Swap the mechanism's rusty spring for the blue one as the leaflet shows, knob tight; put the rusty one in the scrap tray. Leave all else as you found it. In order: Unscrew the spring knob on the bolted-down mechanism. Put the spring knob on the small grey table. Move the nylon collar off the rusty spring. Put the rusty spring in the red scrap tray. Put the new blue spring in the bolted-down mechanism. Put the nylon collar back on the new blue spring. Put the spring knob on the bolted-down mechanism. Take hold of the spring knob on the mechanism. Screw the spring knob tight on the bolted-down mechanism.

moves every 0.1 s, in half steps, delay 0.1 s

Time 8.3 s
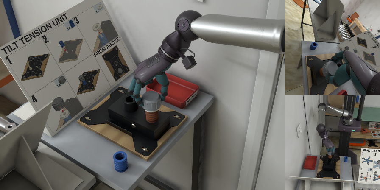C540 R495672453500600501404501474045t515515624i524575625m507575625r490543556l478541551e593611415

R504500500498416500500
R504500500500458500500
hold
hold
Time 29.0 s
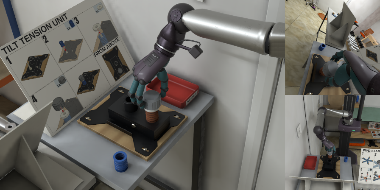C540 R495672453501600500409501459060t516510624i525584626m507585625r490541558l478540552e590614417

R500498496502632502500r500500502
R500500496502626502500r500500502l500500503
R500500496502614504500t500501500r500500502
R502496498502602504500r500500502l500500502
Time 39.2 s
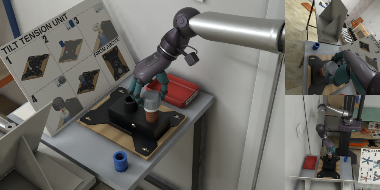C540 R495672453500600502407501464046t516515625i524577625m506576625r490543556l478541551e592613416

R502498498496438500500
Rt498520496
hold
hold
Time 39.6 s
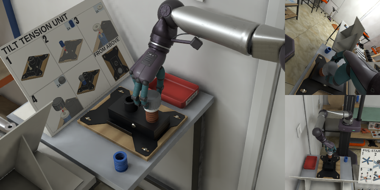C540 R495672453499600500434500425046t516516624i524577625m506577625r490543556l478541551e579620420

R502498498500504498500t499518497m501491498
R502498498500510500500t500508499i500496499m500496499
R502498498500524500500t500499500i500501500m500501500
R502498500500544500500t501497500i500503500m499502500e548490491
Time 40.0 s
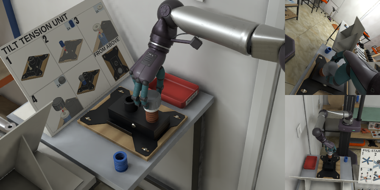C540 R495672453500600500432500426047t515516624i524577625m506577625r490543556l478541551e579619420

R500498500500578500500t501496500i500505500m500504500
R500498500500610500500t501494500i500507500m500506500r500499502l500499502
R502498498500630502500i500504500r500498506l500499503
R502498496500636502500t500498500r500499505l501497504e550370429
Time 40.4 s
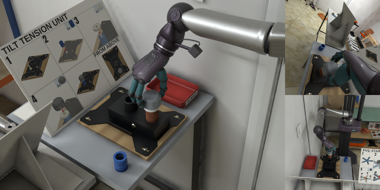C540 R495672453501600500409501459056t515511624i524582625m506581625r490543556l478541551e590614417

R502500496502632502500r500499503l501499505
R500500496502626502500r500500502l500500503
R500500496502614502500r500500502l500500503
R502496498502602502500r500500502
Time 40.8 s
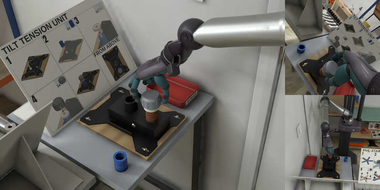C540 R495672453502600499407502536060t515509624i524584625m506585625r490541561l479539557e592589403

R504494500502592502500r500500502l500500502
R504492500502588502500r500500502e350426394
R502490500502588502500r500500502e361454408
R502490500502590500500l501500501e378476425
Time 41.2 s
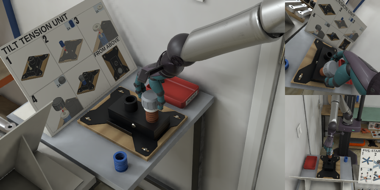C540 R495673453500600498442501582060t515509624i524584625m506585625r490541564l478539559e567569385

R502490502504598500500r500499501e391494442
R502494502504614498500r500499501
R502494502502628498500
R500496500502636498500
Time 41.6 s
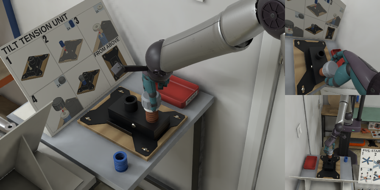C540 R496672453499600499497501600060t515509624i524584625m506585625r490540566l479539560e547566374

R502496498502638498500
R502498496500640498500e412574539
R502500494500618498500
R500500496498574498500
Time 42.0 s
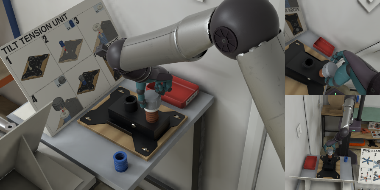C540 R496671454499600501571501570060t515509624i524584625m506585625r490540566l479539560e531575376

hold
hold
hold
hold
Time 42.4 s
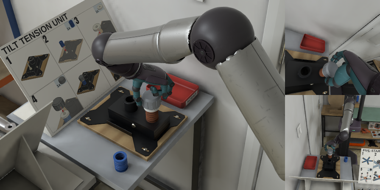C540 R495672453500600500590500544060t515509624i524584625m506585625r490540566l479539560e526581380

R502500498500498500500t500511500i500489500m500489500
R502500498500492500500t500512500i500488500m500488500
R502498498500476500500t500511500i500489500m500489500
R502498500500454500500t500503499i499501500m500502499l500500499
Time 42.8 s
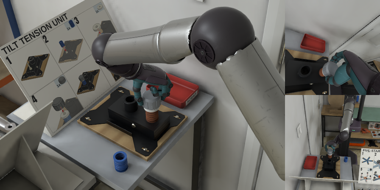C540 R495672453500600500589500546048t516514625i524577625m506577626r490540566l479539560e526581380

R502498500500420500500t500512498i499498499m500499498r500500497l500500497
R502498500500390500500t501519497i499494499m500495498e564442470
R504498500502372500500t500518497m500493498r500500497
R504496500502366500500t500521496i499489498m500490498r500500497l501500498
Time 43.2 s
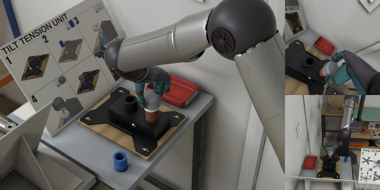C540 R495672453500600499556501583047t516516624i524577625m506578625r490540563l479539557e532574375

R504498500502368500500m500490498r500500497l501501498
R504498500500372500500t499521496r500500497l501501498
R504498500500384500500i499490499r500500497l500500498e613492546
R504500500500396502500l500500498
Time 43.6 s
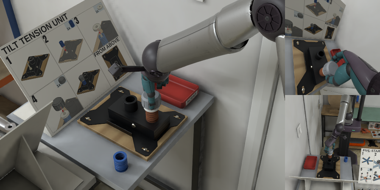C540 R495672453501600499481501598046t516516624i524577625m506577625r491540560l479540555e548566374

R504500500500406502500r500501497l500500498
R504500500500406502500
R502500500500404502500l500501498
R502498502500400502500e665634621
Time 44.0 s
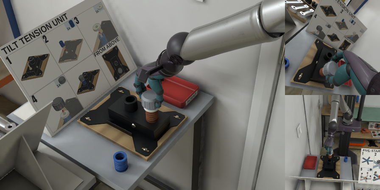C540 R495672453502600500430501571046t515516624i524576625m506577625r491541557l479540553e570570387

R502498502498390502500r499501499
R504496502498378502500
R504498502498370502500
R504498502498364502500r500502499l500501499
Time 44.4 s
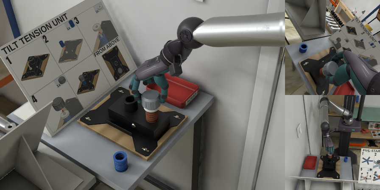C540 R495672453502600501401502512046t516516624i524576625m506577625r490542556l479541551e594594406

R502498500498362502500
R502498500496364500500
R502498498496398500500e400560532
R502498498498442500500
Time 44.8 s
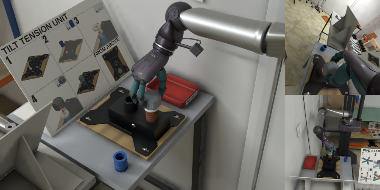C540 R495671453500600501423501436046t517516624i524576626m506577625r490543556l478542551e586616418

Rt497521496
hold
hold
R500498500500504500500t499518497i499492498m500492498
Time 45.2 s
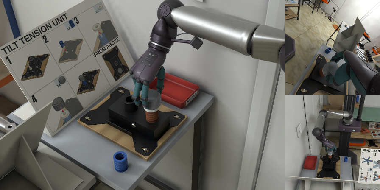C540 R495671453500600500434500425046t515516624i524576626m506577625r490543556l478542551e579620420

R500498500500510500500t500507499i500496499m500497499
R500498500500526500500t500499500i500501500m500501500
R500498500500544500500t500497500i500503500m500502500
R500498500500576500500t500496500i499505500m500504500
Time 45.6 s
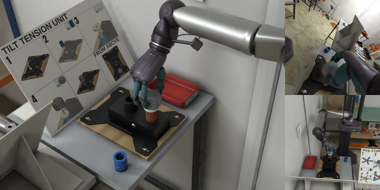C540 R495671453500600500428500431049t516514624i525578625m506578625r490543556l478542551e580620420

R502498500500604500500t500494500i499507500m500507500r500498504l500498503e588442465
R502498498500624502500i499506500m500505500l500499503
R502498496500630502500t500498500i500503500r500498507l501498506
R502500496500630502500l500499503
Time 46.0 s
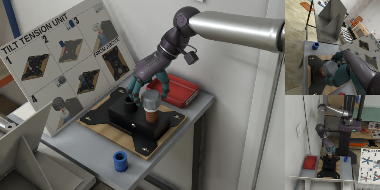C540 R495671454501600501401501485061t515509624i523585625m506585625r490541559l478541553e593610415

R502500496500626502500i500499500
R502500496500616502500i500499500r500500502l500500502
R502498498502604504500r500500502
R502496500502596502500r500500502e350390388
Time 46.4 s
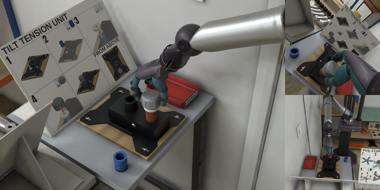C540 R495672453501600499417502555060t515509624i524584625m506585625r490541564l478540557e587583399

R502492500502592502500r500500502l500500502
R502490500502590502500
R502490500502592500500
R502490502502604500500l501499501e384492438
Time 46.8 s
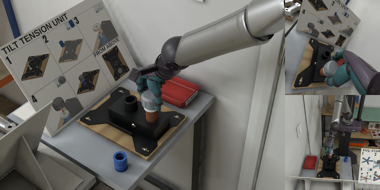C540 R495672453500600499458501591060t515509624i524584625m506585625r490541566l478540559e562567381

R502492502504610500500e398508462
R502494502504584498500
R502496500504546498500
hold
